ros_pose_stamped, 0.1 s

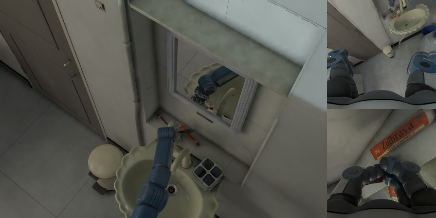R 669 -514 34, 40 -27 -87, -90 5 -43, 0, tips 0 -8 107, 15 6 110, -15 7 111. L 205 262 518, 59 -61 -53, -81 -45 -38, 115, tips 0 72 116, 15 -71 117, -15 -71 117. Camera -94 -376 1851, 44 -4 -90, -14 -99 -2
right_pose: {position: {x: 0.6689, y: -0.5135, z: 0.0339}, orientation: {x: -0.644, y: 0.723, z: -0.243, w: 0.062}}
right_gripper: {position: 0.0000}
right_thumb: {thumb_x: 0.0000, thumb_y: -0.0083, thumb_z: 0.1067}
right_index: {index_x: 0.0155, index_y: 0.0061, index_z: 0.1100}
right_middle: {middle_x: -0.0154, middle_y: 0.0067, middle_z: 0.1107}
left_pose: {position: {x: 0.2052, y: 0.2616, z: 0.5179}, orientation: {x: 0.704, y: -0.517, z: 0.480, w: 0.080}}
left_gripper: {position: 0.1146}
left_thumb: {thumb_x: 0.0000, thumb_y: 0.0720, thumb_z: 0.1156}
left_index: {index_x: 0.0152, index_y: -0.0707, index_z: 0.1173}
left_middle: {middle_x: -0.0152, middle_y: -0.0707, middle_z: 0.1173}

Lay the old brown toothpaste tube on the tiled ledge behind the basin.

right_pose: {position: {x: 0.6694, y: -0.5131, z: 0.0361}, orientation: {x: -0.644, y: 0.723, z: -0.243, w: 0.062}}
right_thumb: {thumb_x: 0.0000, thumb_y: -0.0093, thumb_z: 0.1067}
right_index: {index_x: 0.0154, index_y: 0.0053, index_z: 0.1094}
right_middle: {middle_x: -0.0154, middle_y: 0.0067, middle_z: 0.1108}
left_pose: {position: {x: 0.2051, y: 0.2616, z: 0.5179}, orientation: {x: 0.704, y: -0.517, z: 0.480, w: 0.080}}
